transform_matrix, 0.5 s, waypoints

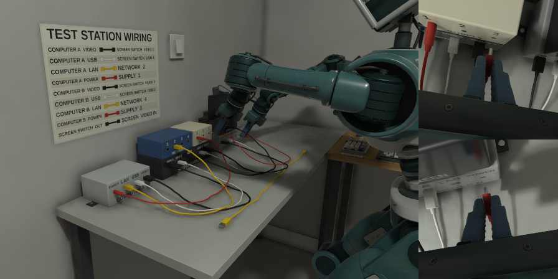R 588 -243 55, 50 1 -86, 1 -100 0, 10. L 587 -19 115, 51 1 -86, 1 -100 -1, 9. Base. Camera -21 1003 420, 52 -81 -27, -84 -54 1
right matrix: 0.864 0.012 0.503 0.588 0.008 -1.000 0.010 -0.243 0.504 -0.005 -0.864 0.055; gripper: 0.010
left matrix: 0.861 0.006 0.509 0.587 -0.001 -1.000 0.012 -0.019 0.509 -0.011 -0.861 0.115; gripper: 0.009
base: 0.000 0.000 0.000

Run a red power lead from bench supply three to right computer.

right matrix: 0.864 0.013 0.504 0.608 0.008 -1.000 0.011 -0.242 0.504 -0.005 -0.864 0.050; gripper: 0.000
left matrix: 0.861 0.005 0.509 0.608 -0.001 -1.000 0.011 -0.019 0.509 -0.010 -0.861 0.110; gripper: 0.000
